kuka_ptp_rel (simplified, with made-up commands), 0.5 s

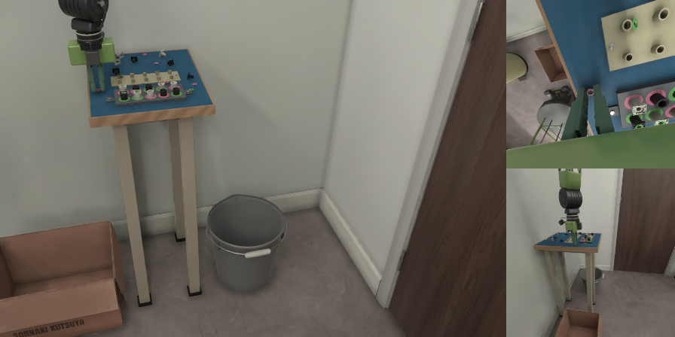R joints -5 61 110 -1 10 -39, 801 59 803, 0 0 -100, 70 -71 0, 12. Torso joints 816. Camera -46 -848 1401, 73 37 -58, 47 -88 4

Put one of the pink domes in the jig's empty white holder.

PTP_REL {A1 3.31, A2 -3.42, A3 0.12, A4 1.42, A5 2.47, A6 -13.09}
GRIP(9.9)
